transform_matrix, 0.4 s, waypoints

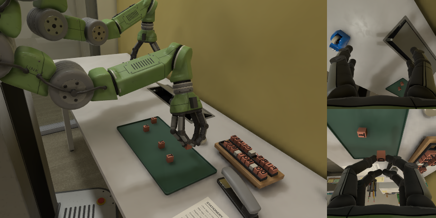R 456 -199 94, 13 -44 -89, 96 28 0, 16, tips 19 -16 147, 18 16 147, -18 9 144, -18 -6 143. L 409 421 162, 0 0 -100, 86 -50 0, 126, tips 18 74 147, 18 -74 147, -18 -74 147, -18 74 147. Base. Camera 233 -717 504, 21 85 -48, 98 -21 6
right matrix: -0.244 0.961 0.128 0.456 0.853 0.276 -0.444 -0.199 -0.462 0.001 -0.887 0.094; gripper: 0.016; thumb: 0.019 -0.016 0.147; index: 0.018 0.016 0.147; middle: -0.018 0.009 0.144; ring: -0.018 -0.006 0.143
left matrix: 0.502 0.865 -0.001 0.409 0.865 -0.502 0.000 0.421 -0.001 0.000 -1.000 0.162; gripper: 0.126; thumb: 0.018 0.074 0.147; index: 0.018 -0.074 0.147; middle: -0.018 -0.074 0.147; ring: -0.018 0.074 0.147
base: 0.000 0.000 0.000

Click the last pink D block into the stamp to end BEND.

right matrix: -0.227 0.967 0.115 0.546 0.858 0.254 -0.447 -0.178 -0.462 -0.003 -0.887 0.101; gripper: 0.001; thumb: 0.019 -0.010 0.144; index: 0.018 0.006 0.143; middle: -0.018 0.009 0.143; ring: -0.018 -0.005 0.143
left matrix: 0.502 0.865 -0.001 0.410 0.865 -0.502 0.000 0.422 -0.001 -0.001 -1.000 0.161
